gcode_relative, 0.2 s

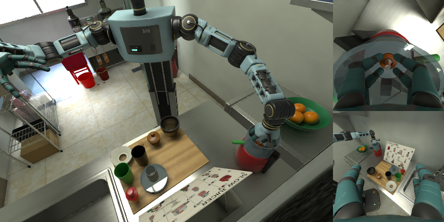R 527 -272 556, 17 88 -45, 97 -23 -10, 112, tips 19 -66 131, 19 66 131, -19 66 131, -19 -66 131. L 471 564 156, 0 0 -100, -17 -99 0, 20, tips 18 18 131, 19 -18 131, -19 -18 131, -19 18 131. Base. Camera 894 287 825, -65 -19 -73, -15 98 -12

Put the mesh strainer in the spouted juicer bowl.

T1 G91 G1 X0.2 Y0.5 Z0.0
T2 G91 G1 X-0.4 Y0.6 Z24.0 A0.0 B0.0 C0.0 S21.3
T2 M100 (thumb) 1.1 0.5 -0.1
